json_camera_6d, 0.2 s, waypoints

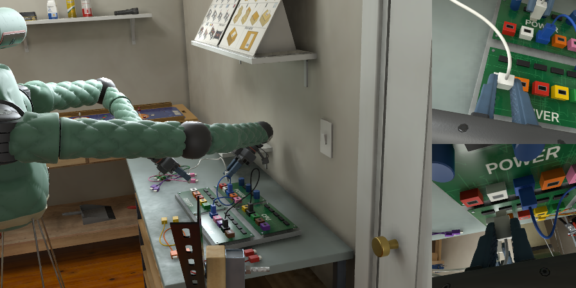R 47 116 1911, -63 77 -1, 32 25 -91, 19. L -115 124 1899, 70 59 40, 32 24 -92, 19. Base. Camera 745, -5 -96 -28
{"right": {"position": [0.047, 0.116, 1.911], "rotation": [0.704, 0.583, 0.406, 0.321, 0.248, -0.914], "gripper": 0.019}, "left": {"position": [-0.115, 0.124, 1.899], "rotation": [0.641, -0.768, 0.019, 0.320, 0.245, -0.915], "gripper": 0.019}, "base": [0.000, 0.000, 0.000]}

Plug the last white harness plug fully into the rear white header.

{"right": {"position": [0.045, 0.132, 1.915], "rotation": [0.704, 0.582, 0.406, 0.322, 0.248, -0.914], "gripper": 0.000}, "left": {"position": [-0.102, 0.141, 1.908], "rotation": [0.640, -0.768, 0.018, 0.319, 0.245, -0.916], "gripper": 0.000}, "base": [0.000, 0.000, 0.000]}
